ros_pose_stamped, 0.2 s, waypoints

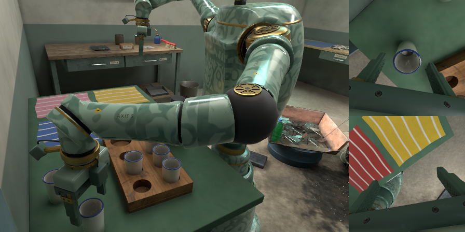R 405 -388 1062, 5 0 -100, 0 -100 0, 110. L 504 436 892, -1 -1 -100, -42 -91 1, 78. Base. Camera 383 805 1297, -13 -88 -45, -99 11 6
right_pose: {position: {x: 0.4053, y: -0.3884, z: 1.0620}, orientation: {x: -1.000, y: 0.000, z: -0.025, w: 0.002}}
right_gripper: {position: 0.1100}
left_pose: {position: {x: 0.5039, y: 0.4357, z: 0.8918}, orientation: {x: 0.977, y: -0.214, z: -0.002, w: 0.005}}
left_gripper: {position: 0.0782}
base: {forward: 0.0000, left: 0.0000, turn_left: 0.000}

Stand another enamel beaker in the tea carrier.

right_pose: {position: {x: 0.4053, y: -0.3891, z: 1.0620}, orientation: {x: -1.000, y: 0.000, z: -0.025, w: 0.002}}
left_pose: {position: {x: 0.5034, y: 0.4353, z: 0.8633}, orientation: {x: 0.977, y: -0.215, z: -0.002, w: 0.006}}
base: {forward: 0.0002, left: 0.0000, turn_left: 0.000}
